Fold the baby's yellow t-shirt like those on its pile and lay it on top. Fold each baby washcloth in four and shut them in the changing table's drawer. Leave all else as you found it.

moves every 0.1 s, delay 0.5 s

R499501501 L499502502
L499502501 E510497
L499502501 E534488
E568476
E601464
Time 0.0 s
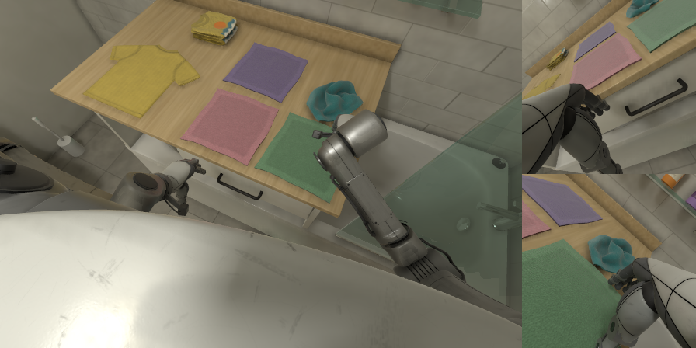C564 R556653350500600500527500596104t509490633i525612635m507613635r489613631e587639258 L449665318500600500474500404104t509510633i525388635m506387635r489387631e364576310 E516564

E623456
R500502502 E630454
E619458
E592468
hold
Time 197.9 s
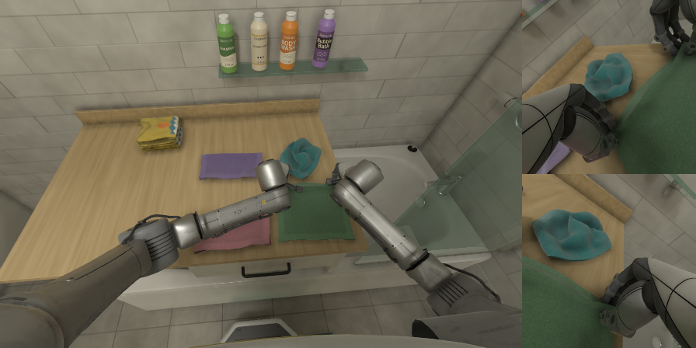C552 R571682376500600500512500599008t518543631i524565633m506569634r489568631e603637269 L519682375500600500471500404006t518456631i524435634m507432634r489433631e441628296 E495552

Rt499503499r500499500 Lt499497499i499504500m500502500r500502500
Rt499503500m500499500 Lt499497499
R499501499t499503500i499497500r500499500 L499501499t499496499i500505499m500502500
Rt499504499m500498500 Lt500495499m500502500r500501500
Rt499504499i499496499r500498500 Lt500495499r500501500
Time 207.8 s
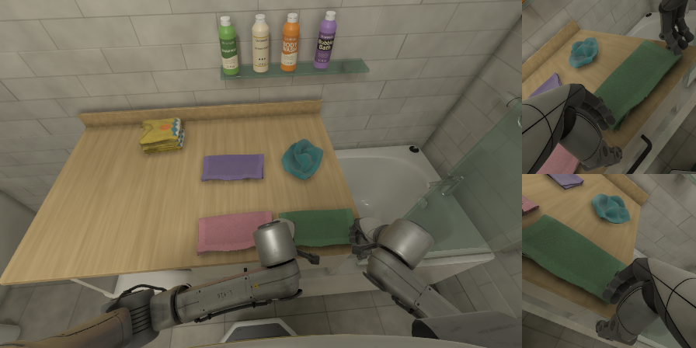C552 R571672315501599483505517598035t514525634i525576635m506577635r489577631e618629228 L517672313501599483478484404036t514475634i525423635m506423635r489423631e431646266 E495552

hold
hold
R502499491
hold
hold
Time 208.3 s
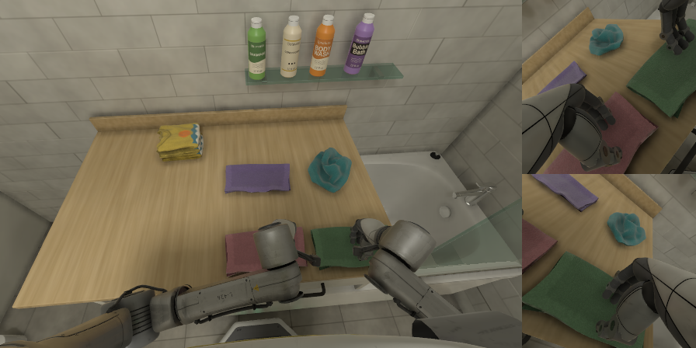C553 R574672309503598481505519598035t514525634i525576635m506577635r489577631e624627217 L520672308503598481478482404036t514475634i525423635m506423635r489423631e437645256 E495552

hold
hold
hold
hold
hold
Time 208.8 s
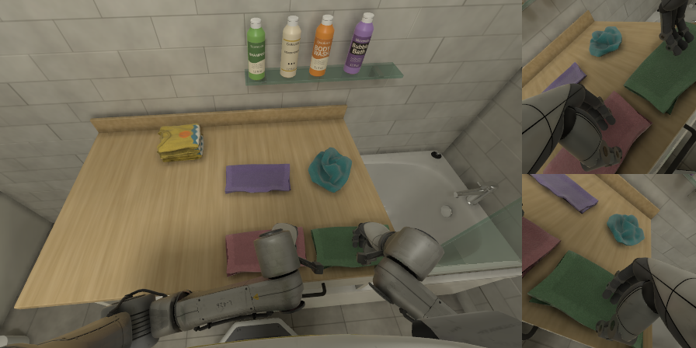C553 R573670308501599483505517598035t514525634i525576635m506577635r489577631e622626216 L519671306502599483478484404036t514475634i525423635m506423635r489423631e435645258 E495552

R501496512501496500500 L498498502
R502492523501492501500 L497495505501501500500m500499500
R504490531502489501500 L497493507502501500500
R505492533502489502500m500499500r500499500 L497493507503502500500
R505492535502488502500t500504500i500498500 L496493507
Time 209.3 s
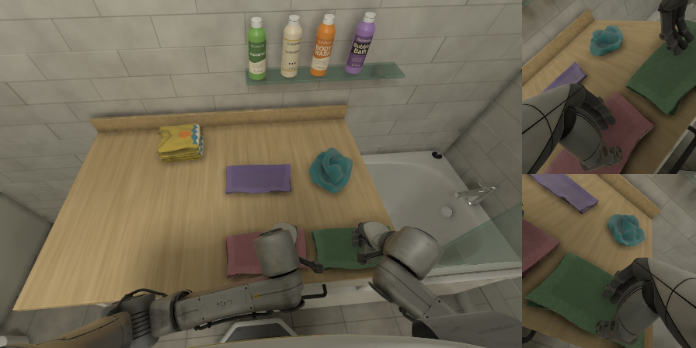C553 R573670307501598483505517598035t514525634i525576635m506577635r489577631e623626215 L520671306502598483478483404036t514475634i525423635m506423635r489423631e435645256 E495552

R505492536502487502500t500500501i500499500 L495493508502502500500t500501500i500499500r500499500
R506492539503486502500 L495492509503502500500
R506493541503486502500t500499500 L495492510t500501500m500499500r500499500
R506495542503485502500 L494492511503501500500t500501500
R507496542503485502500m500499500 L494492512503502501500i500499500r500499500
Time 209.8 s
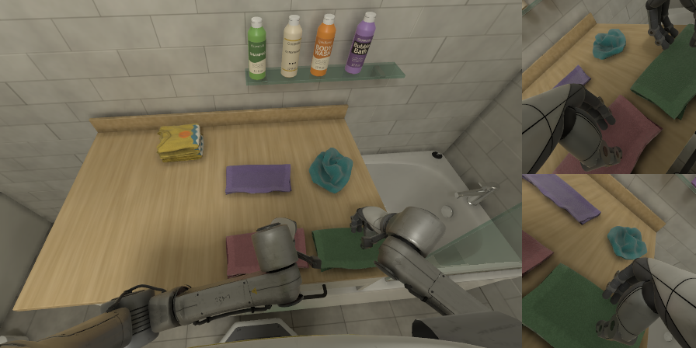C553 R574667319502599485492515598035t514525634i525576635m506577635r489577631e628623226 L519668309502599485477485404036t514475634i525423635m507423635r489423631e434644258 E495552

R507497543503484503500 L493491512503502501500
R507498543503484503500r500499500 L493491512503502500500t500501500i500499500m500499500r500499500
R507499543503484502500 L493492512504502500500
R507501541503484501500t500501500i500499500 L492493513506502501500t500502500i500499500m500498500r500498500e490490519
R508503541503484501500t500504499 L492493513507502501500i500499500e489490518
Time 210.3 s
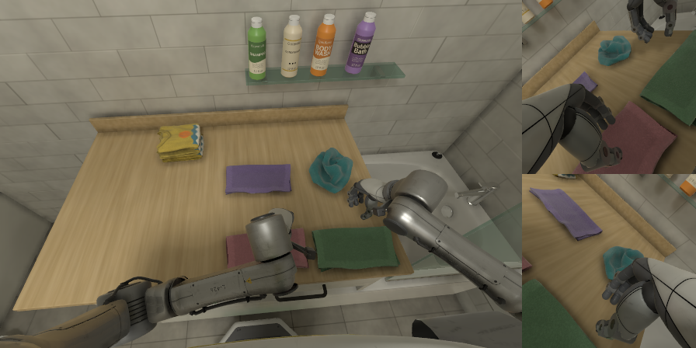C553 R577663340502599488467512594034t515526634i525575635m506576635r489576631e635615244 L516664314502599488474489404038t514476634i525422635m507422635r489422631e432643262 E495552

R507505540503484501500t500501500m500499500 L492493513507502501500t500502500i500498500e489490516
R506506538503485501500t500502500i500499500 L491493513507501500500t500502500m500499500r500499500e489491514
R499505500499500500500t500506499i500497500m500498500 L502502497498499500500
Rt500507499i500496500
Rt500506499m500498500
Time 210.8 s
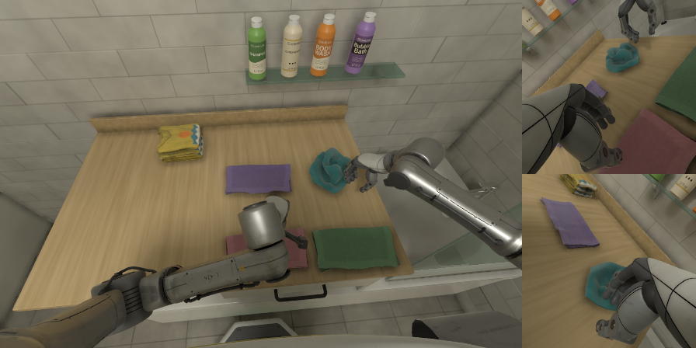C553 R581663363501600493441507581033t515526634i525575635m506575635r489575631e637607264 L513659322500600495471496404040t514477634i525421635m507420635r489420631e429640267 E495552

Rt500503499i500498499 L500501498
R498503502499499500500t499501499
Rt499492501i500504500m500502500e484509521
R498499498500500500500 L499500498
L499500499
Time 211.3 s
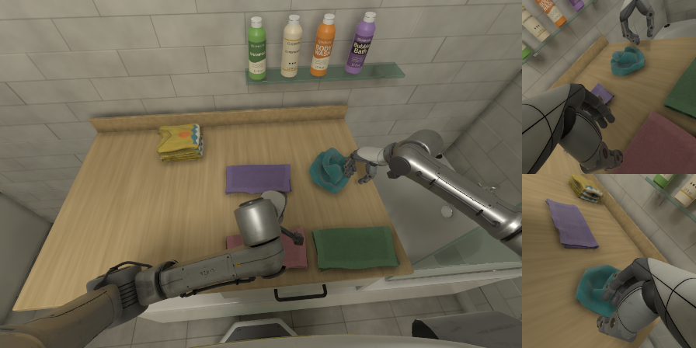C553 R582663367501600494435505576024t516533633i525572635m506573635r489575631e636605268 L512657324500600498470499405045t514480634i525419635m507419636r489418631e428639268 E495552

Ri500501501
hold
hold
hold
B500505500
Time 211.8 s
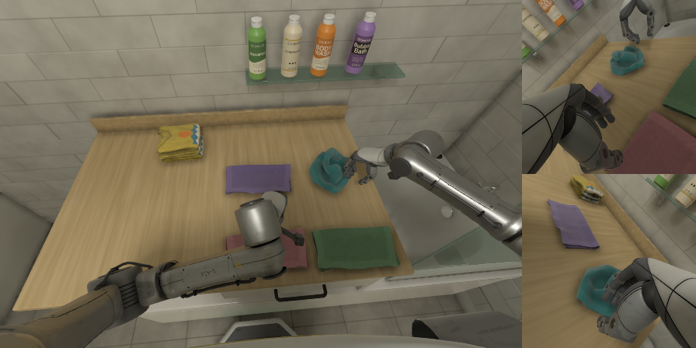C553 R581663367501600494435505576028t515529633i525573635m506574635r489575631e636605268 L512657324500600498470498404045t514480634i525419635m507419636r489418631e428639268 E495552

B499519500
B498535500
B498545499
B498544499
B498534500
L504501500500500500500 B498516501
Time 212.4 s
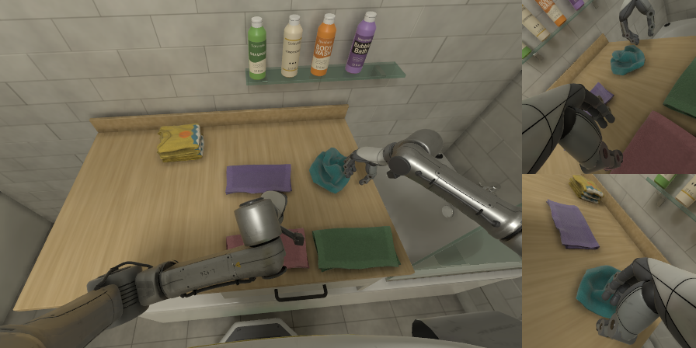C553 R581663367501600494435505576031t515527634i525574636m506574635r489575631e636605268 L511657324500600498470498404045t514480634i525419635m507419636r489418631e427639268 E495552

hold
L507502499
hold
hold
hold
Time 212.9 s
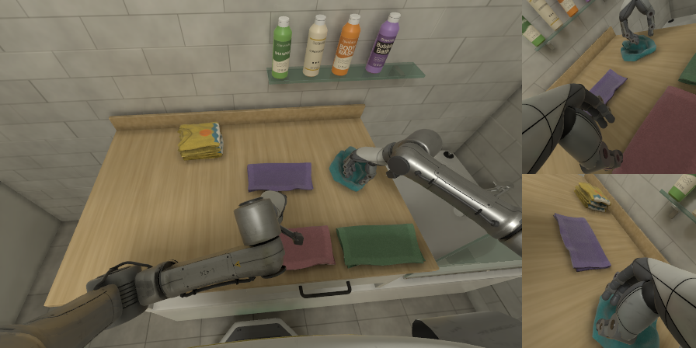C553 R582662368502600494435506576031t515527634i525574636m506574635r489575631e640605270 L513657325501600498470499405045t514480634i525419635m507419636r489418631e431639269 E495552

R499500498
hold
hold
hold
R503499507501498500500r500499500 L501499501501500500500t500502500i500497500m500497500r500497500
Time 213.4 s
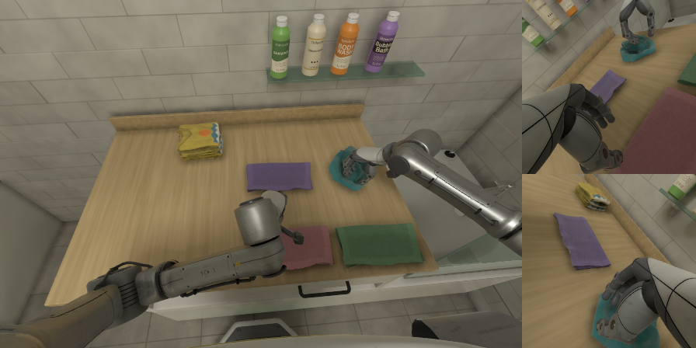C553 R581663368501600494435506576031t515527634i525574636m506574635r489575631e636605270 L512657325500600498471498404045t514480634i525419635m507419636r489418631e427639269 E495552

R509499516502497500500 L504497505502501500500
R514500523502496500500 L507497508503501500500i500498500m500498500r500498500
R516501525502496500500 L509497509503501500500t500501500
R517500526503495501500 L510496510503501500500
R519500527503495501500 L511495512504501501500
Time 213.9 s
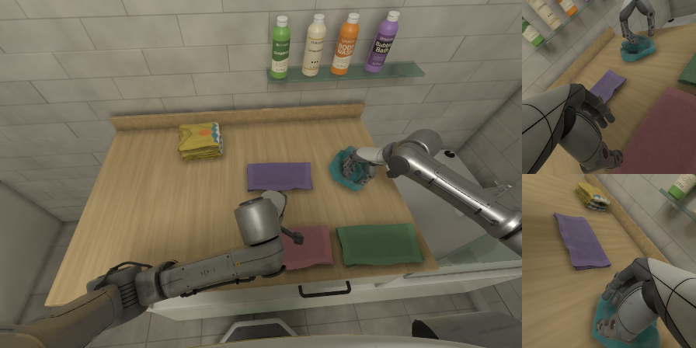C553 R581663368501600494435506576031t515527634i525574636m506574635r489575631e636605270 L512657325500600498471499404045t514480634i525419635m507419636r489418631e427639269 E495552

R521501527503495500500 L512495513504501501500
R521502526503495500500 L513495514505501500500
R521505524502494500500 L514494515505501500500
R521509522501494500500 L515494515505501500500
R520513520500494499500 L515494515505501501500
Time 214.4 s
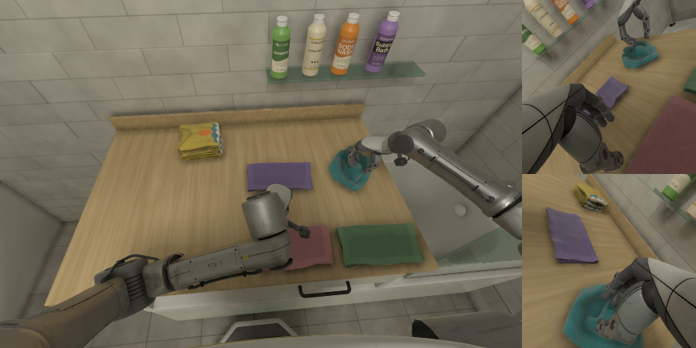C553 R589663381500600497429502570031t515527634i525574636m506574635r489574631e634602277 L516655330500600503469503405049t513482634i525416635m507416636r489416631e430638272 E495552

R518515517500495499500 L514495515506501500500
R516515514501495499500t500501500 L513495514505501500500e509487519
R511512510501495500500 L511496512504501500500
R504506504501497500500 L507497507
hold
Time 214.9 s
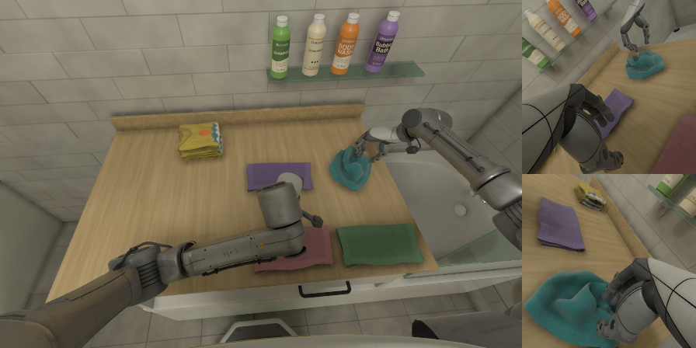C553 R600666395499600500422500562031t515527634i525574636m506574635r489574631e627600290 L523652339499599511468510406049t513482634i525416635m507416636r489416631e437635278 E495552

L499500498501500500500
hold
hold
hold
hold
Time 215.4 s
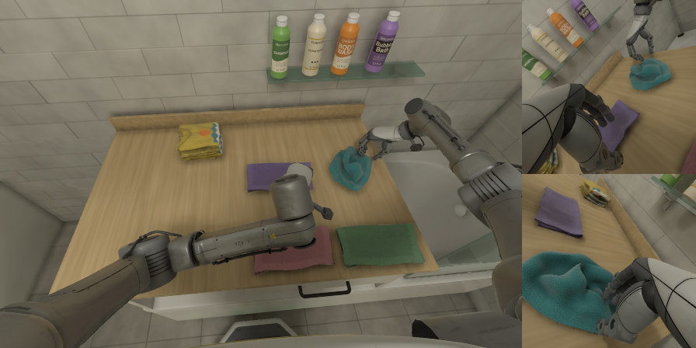C553 R607673402499600500417499556030t515528634i525574636m506574635r489574631e616598303 L529650345499599517466515407049t513482634i525416635m507416636r489416631e441632283 E495552

R491494498
R490492498
R489492498 L499501498
hold
hold
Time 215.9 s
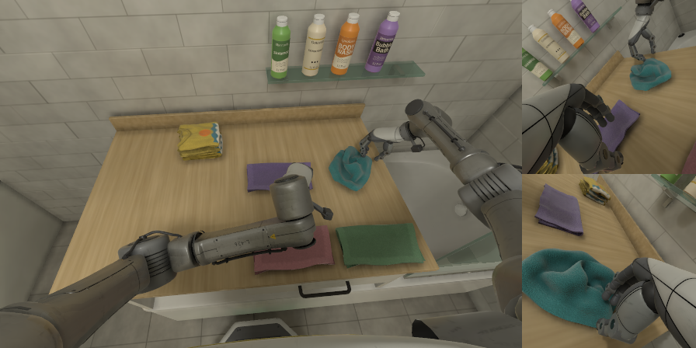C553 R608673401499600499418500557030t515528634i525574636m506574635r489574631e616598303 L529650345499598517466516407049t513482634i525416635m507416636r489416631e441632283 E495552

hold
R491494499503499500500t500498500i500501499m500501500r500501500
R490495500505499500500t499497500i500502499m500502500r500502500
R490496501506499501500i500503500m500502500r500503500
R491498501506500501500t500498500m500502500
R492500500506500501500t499497500i500503500m500503500r500503500
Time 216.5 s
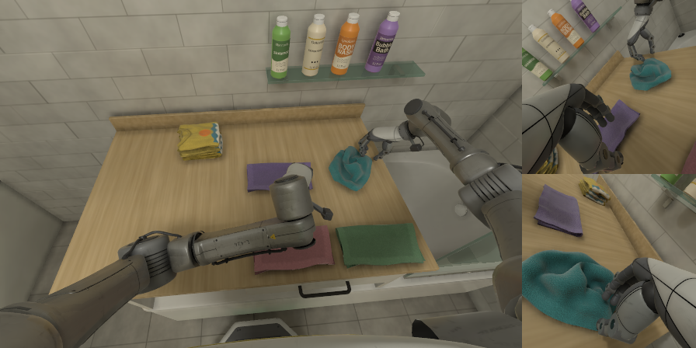C553 R607673402500600499418500557030t515528634i525574636m506574635r489574631e616598303 L529650345499598518466516407049t513482634i525416635m507416636r489416631e441632283 E495552

R493502499507500501500i500502500
R494503498507500501500t499496500i500503500m500503500r500503500
R495505497507500501500
R497510496508500500500
R498514496508501500500i500501500r500501500
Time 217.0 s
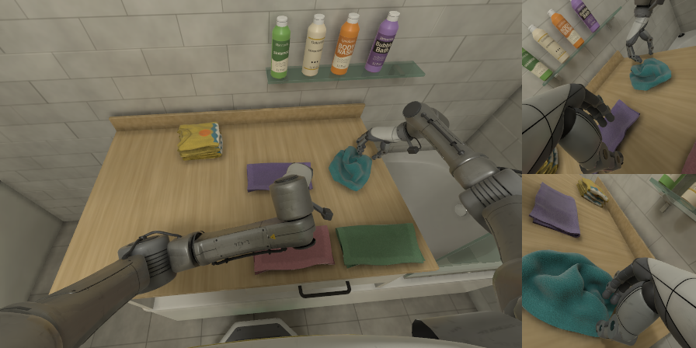C553 R605673404499600507418495557037t514524634i525577635m506577635r489578631e617600301 L529650345499598517466516407049t513482634i525416635m507416636r489416631e441632283 E495552

R499511495
R499504496
R500499497501501499500
hold
hold
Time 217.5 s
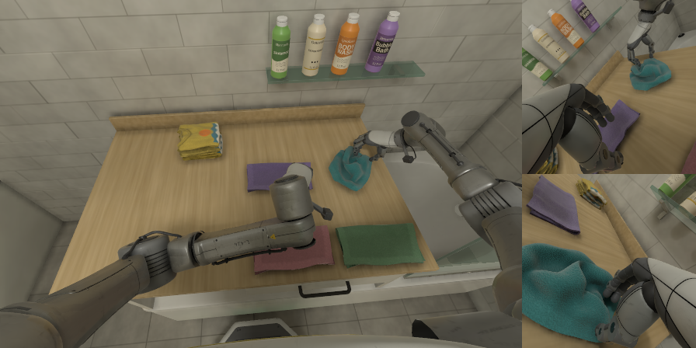C553 R603677404497598518418488556043t514521634i525580635m506580635r489581631e617604297 L529650345499598517466516407049t513482634i525416635m507416636r489416631e441632283 E495552

hold
R499498496
hold
Rr500497500
R500499496t500506500i500497500m500499500r500494500
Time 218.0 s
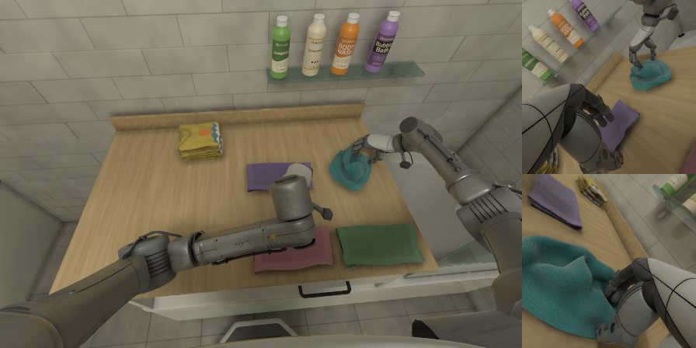C553 R603680404498598520419486556044t514521634i525581635m506580635r489581631e617606295 L529650345499598518466516407049t513482634i525416635m507416636r489416631e441632283 E495552

R501500496t501511498i500494499m500497499
R501500495t501514497i499492498m500496499
R500500495t501512498i499493499m500495500r500497500
R501499495t500507499i500495500m500496500
Rt499505500i500496500m500497500r500497500
R501498496t499505499i500495499m500496499r500496500
Rt499505499m500496499r500496500
R501498496t499505499i500496500m500496500r500496500
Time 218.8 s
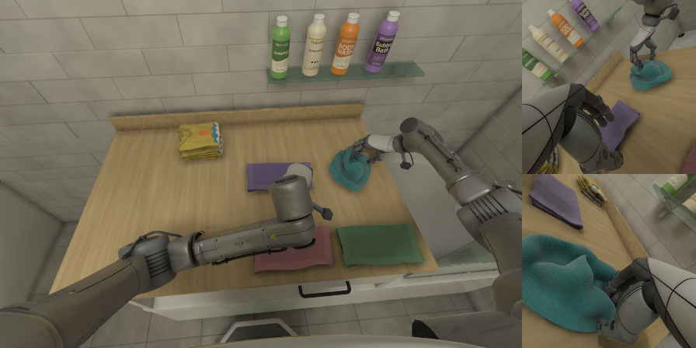C553 R604680404498598520419486556030t515530632i525575634m506578634r489576631e617606295 L529650345499598517466516407049t513482634i525416635m507416636r489416631e441632283 E495552

R501498495t499504499
R501498495t499504499i500496499m500497500r500497500
R501499495t499505499i500495499m500497500r500497500
Rt499505499
R501498496t499505499m500498500r500498500
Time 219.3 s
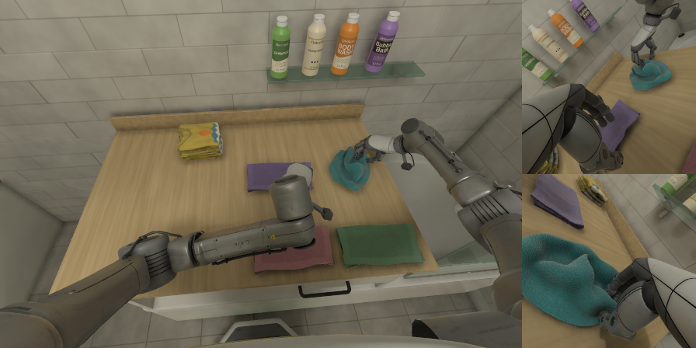C553 R604681404498598520419486556015t517539631i524569634m506571634r489570631e617607295 L529650345499598517466516407049t513482634i525416635m507416636r489416631e441632283 E495552

R501498496t500505499i499495499m500497500r500498500
R501499495t500506499
R501499495t500506498i499494499m500497499r500498500
Rt500507498m500497499r500498500
Rt500507498i500493498m500496499
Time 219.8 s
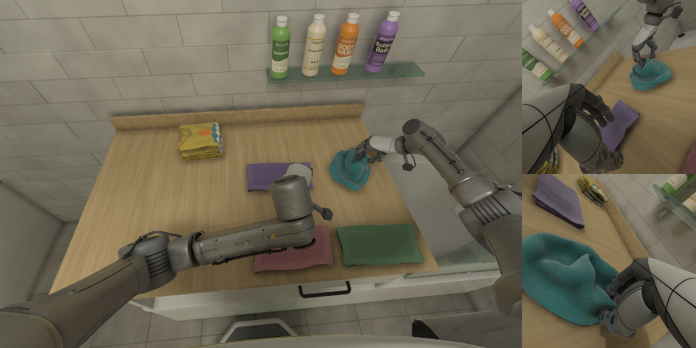C553 R605681403498598520419486556010t517541632i525567634m506568634r489566631e618607294 L529650345499598518466516407049t513482634i525416635m507416636r489416631e441632283 E495552

Rt500507498
Rt500507498r500499500
Rt500508498
Rt500508498
Rt500508497i499493498r500499500
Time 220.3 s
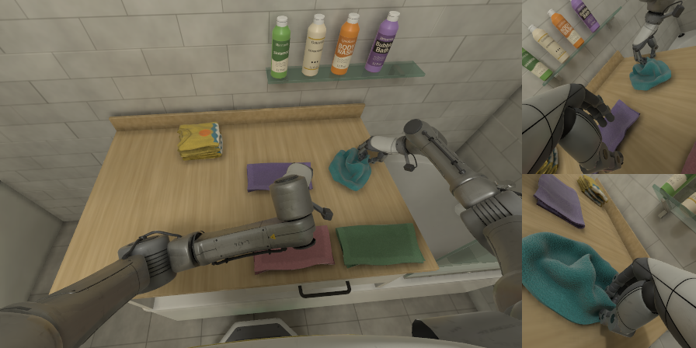C553 R606681402498598521419486556009t517541632i524566635m506566635r489563631e618607294 L529650345499598518466516407049t513482634i525416635m507416636r489416631e441632283 E495552

Rt500508497m500496498
Rt500508497
R499497496t500508497 L498500498
R494491495500503500500t500508497m500496499 L493500497
R489483494500507500500t500508497 L487499496501500500500
R485477493500509500500t500508497i499493498 L483499495
R485474493500510500500t500508497 L482499494502500500500
R483473493500511501500t500509497e502496503 L482499494
R483472493500511501500t500509497 L480499495502500501500t500501500
R483471493501511502500t500509497 L479499495502500500500
R483470492502510503500t500509497 L478500494502500499500t500502500i500499500m500499500r500499500
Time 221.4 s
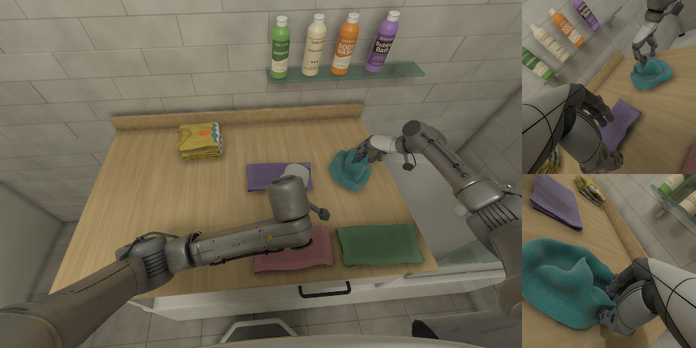C553 R604678401498598520421486560008t517541632i525565635m506565635r489561631e621607290 L526649345499598518466516407049t513482634i525416635m507416636r489416631e439632282 E495552

R485468492503510504500t500509497 L478500493502500498500t500501500e475497498
R485466491504510504500t500509497 L477500492503501497500t500501500i500498500m500498500r500498500
R485465491505510504500t500509497 L476500492503501497500t500501500
R484464492505510505500t500509497 L475500492503500497500
R485463492505510505500t500509497 L474500492503500497500t500502500i500498500m500499500r500498500
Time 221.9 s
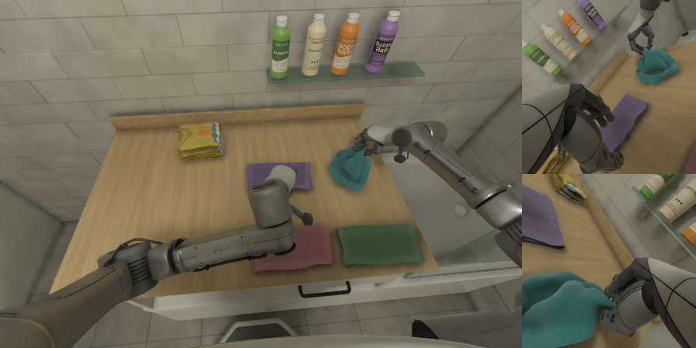C553 R596664399501598520433486573007t517541633i525564635m506564635r489561631e629605282 L517648343499598521466519408050t513482634i525416635m507416636r489416631e430634279 E495552

R485462491505511505500t500509497 L474501492504501497500
R483461491505511505500t500509497 L473501492504501497500t500502500i500498500m500498500r500498500e469493489
R483462491505511505500t500509497 L472501492503500496500e469492489
R482462492505510505500t500509497 L472500492503500496500t500502500i500498500m500498500r500498500
R480462491506509505500t500509497 L472500492504500497500i500499500r500499500
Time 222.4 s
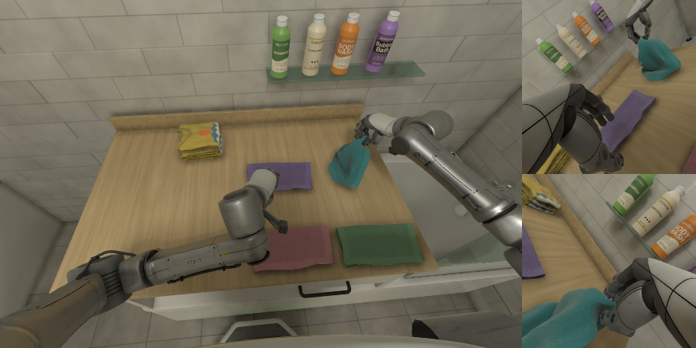C553 R589646396498596527449476582007t517541633i525564635m506564635r489561631e630608275 L505648341504597525467525409053t513484634i525415635m507414636r488414631e417635272 E495552

R478459490507506505500t500509497 L471499491504501497500t500503500i500498500m500498500r500498500
R478458489507503505500t500509497i499493498r500499500 L470499491505500498500t500501500i500499500r500499500
R478457490508501504500t500508498 L470499491505500498500t500503500i500497500m500497500r500497500e472487486
R476459490508501504500t500508498m500497499 L470499492505500499500t500501500i500499500m500499500r500499500e472485487
R474462489508501504500t500509498 L470498492505500499500t500503500i500497500m500497500r500497500e474485486
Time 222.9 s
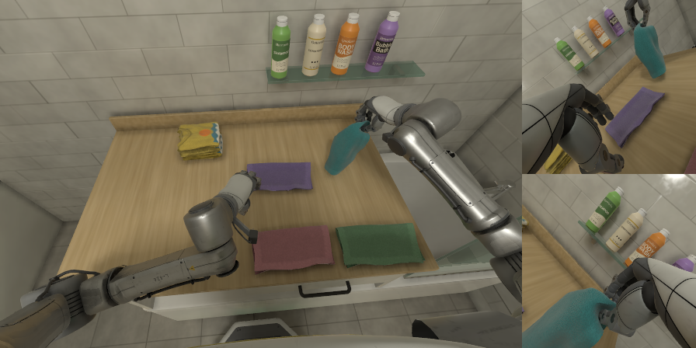C553 R581626393496593536468465588007t517541632i525564635m506564635r489561631e626615272 L492647338510595531468533411058t513486634i525412635m507412636r488411631e402634262 E495552

R473466489508501504500t500509497m500496499 L471499492505500498500t500501500i500499500m500499500r500499500e477486485
R472475489507501504500t500509497i498492498r500499500 L473499493505500498500t500503500i500497500m500497500r500497500
R471483490506501504500t500509497i498491497 L475499494504500498500
R469490491505500502500t500509497m500496498 L477499494503500499500
R467492491503499501500t500509497r500499500 L477500495503500499500
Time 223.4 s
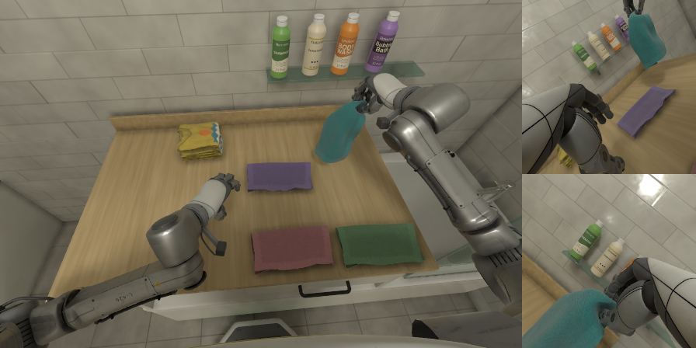C553 R570604389491587548477451584006t517542633i525565635m506564635r489560631e621618276 L477646334514591538469541414064t512489634i525409635m507409636r488409631e387630248 E495552

R465493491502499501500t500509497m500496498 L478500495503500499500
R464493491502499501500t500509497 L479500495503500499500
R464495491503499500500t500509497 L480500495503500499500
R464496491502499500500t500509497 L481500496e490488500
R463496491502499501500t500509497 L483500497502500500500e491489503
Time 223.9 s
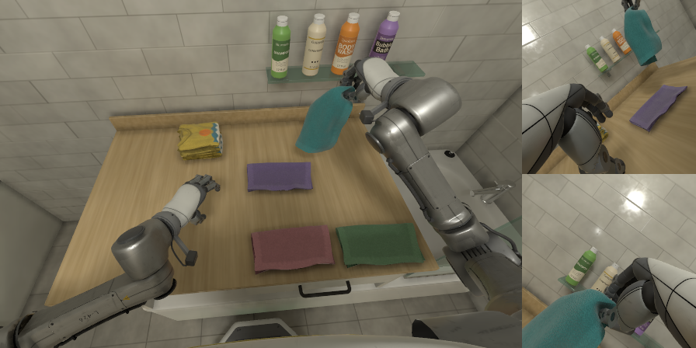C553 R556591385487580558481440578005t517543633i525565636m507564635r489559631e611623281 L464644332517588545470548417069t512492634i525406635m507406635r488406631e377624235 E495552

R463497492502499501500t500509497 L484500497502500499500e493491503
R464498492502499501500t500509497 L485500497503500499500e495494502
R464498492502499500500t500509497 L486500497
R465499492502499500500t500509497 L486501497502500500500
R465499493502499500500t500509497 L487501498502499499500
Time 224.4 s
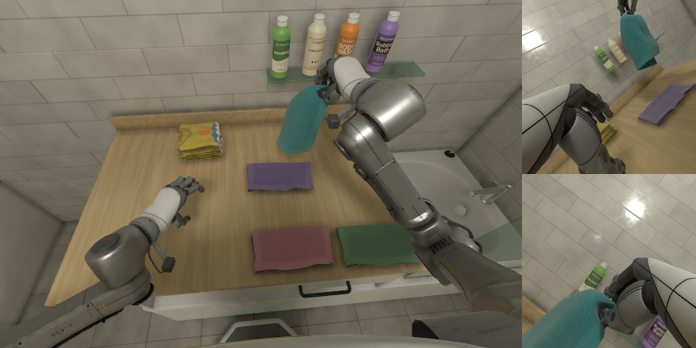C553 R538588381485578561481437575005t517543633i525565636m507563635r489558631e599627288 L454643331518585549471552420070t512492634i525406635m507406635r488406631e371619225 E495552

R467500493t500509497 L489501498502499499500
R470500493501499501500t500509497 L491500498502500499500
R481500495t500509497 L494500498
Rt500509497
R500500498501500500500t500509497
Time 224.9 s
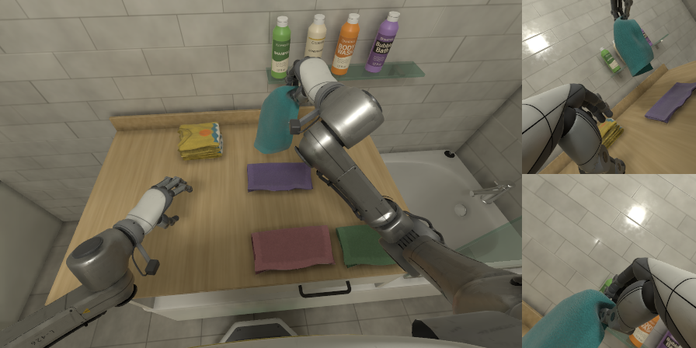C553 R520587378484576563481435573005t517543633i525565636m507563635r489558631e584630293 L446643330519583552471555422070t512492634i525406635m507406635r488406631e368615218 E495552

Rt500509497
Rt500509497
Rt500509497
Rt500509497
R502501498t500509497
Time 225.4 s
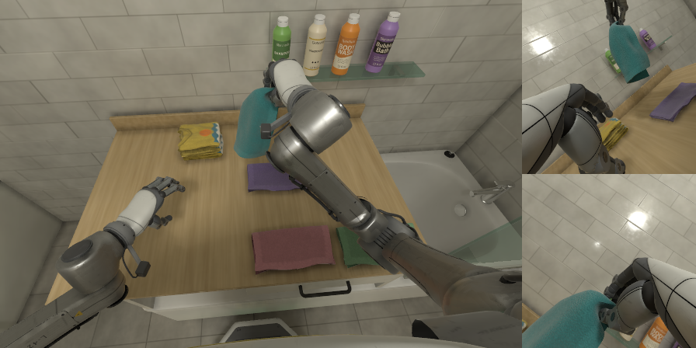C553 R508587376482575564480433572005t517543633i525565636m507563635r489558631e574631295 L442642330520582554473557423070t512492634i525406635m507406635r488406631e369615213 E495552

R503502498t500509497 L502501498
R504502497t500509497 L503501498
R503502497t500509497
Rt500509497
Rt500509497
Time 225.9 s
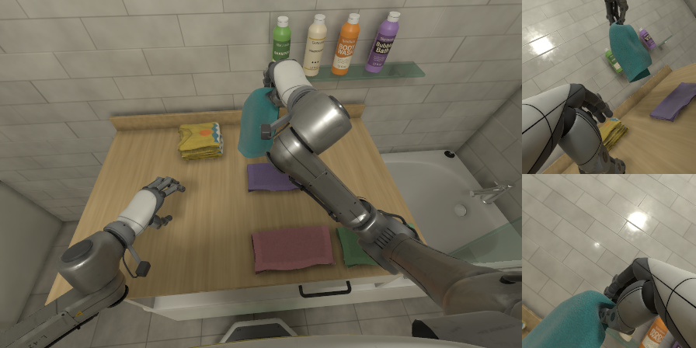C553 R508587376483574565480433572005t517543633i525565636m507563635r489558631e574631294 L442642330520582554473557423070t512492634i525406635m507406635r488406631e368615213 E495552

Rt500509497
Rt500509497
Rt500509497
Rt500509497
Rt500509497
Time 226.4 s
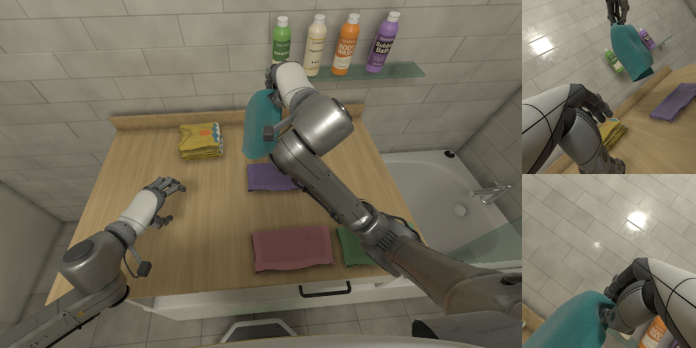C553 R509587376482574565480433572005t517543633i525565636m507563635r489558631e575631293 L443642330520582554473557423070t512492634i525406635m507406635r488406631e369615214 E495552

Rt500509497
Rt500509497
Rt500509497
Rt500509497
Rt500509497
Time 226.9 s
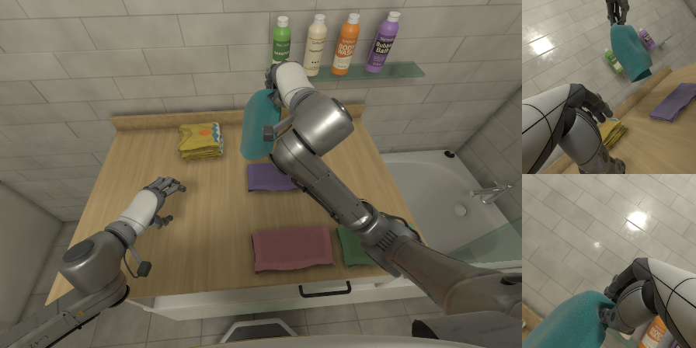C553 R509587376482574565480433572005t517543633i525565636m507563635r489558631e575631293 L443642330520582554473557423070t512492634i525406635m507406635r488406631e369615214 E495552

Rt500509497
Rt500509497
Rt500509497
Rt500509497
Rt500509497
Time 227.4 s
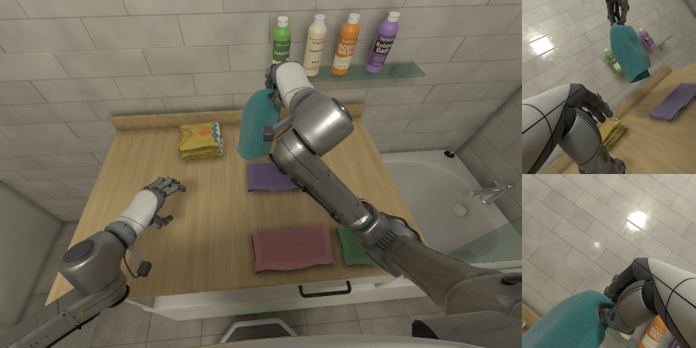C553 R509587376482574565480433572005t517543633i525565636m507563635r489558631e575631293 L443642330520582554473557423070t512492634i525406635m507406635r488406631e369615214 E495552

Rt500509497
Rt500509497
Rt500509497
Rt500509497
Rt500509497
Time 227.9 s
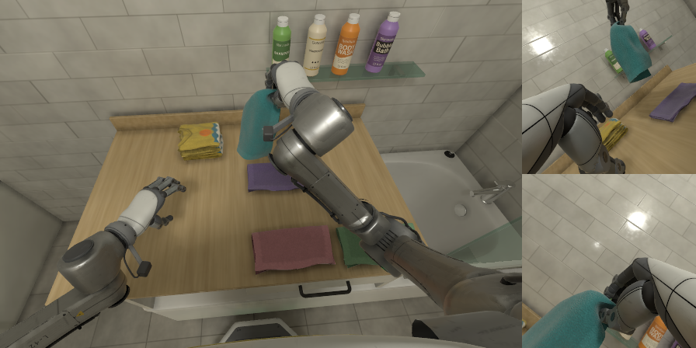C553 R509587376482574565480433572005t517543633i525565636m507563635r489558631e575631293 L443642330520582554473557423070t512492634i525406635m507406635r488406631e369615214 E495552

Rt500509497
Rt500509497
Rt500509497
Rt500509497
Rt500509497
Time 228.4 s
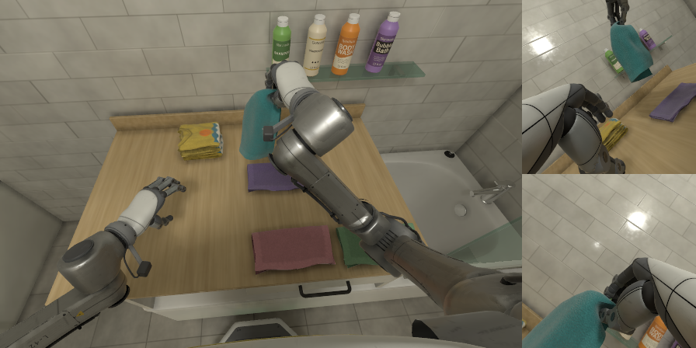C553 R509587376482574565480433572005t517543633i525565636m507563635r489558631e575631293 L443642330520582554473557423070t512492634i525406635m507406635r488406631e369615214 E495552

Rt500509497
Rt500509497
Rt500509497
Rt500509497
Rt500509497
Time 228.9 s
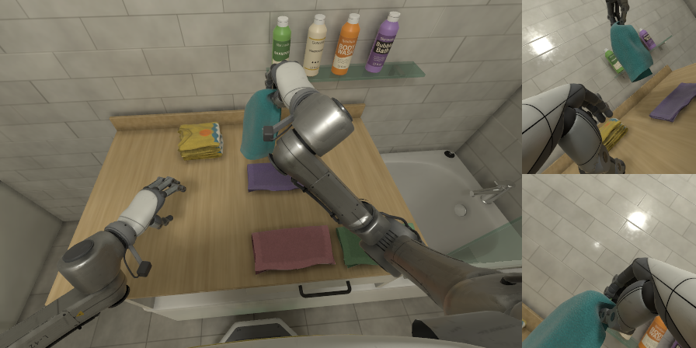C553 R509587376482574565480433572005t517543633i525565636m507563635r489558631e575631293 L443642330520582554473557423070t512492634i525406635m507406635r488406631e369615214 E495552

Rt500509497
Rt500509497
Rt500509497
Rt500509497
Rt500509497
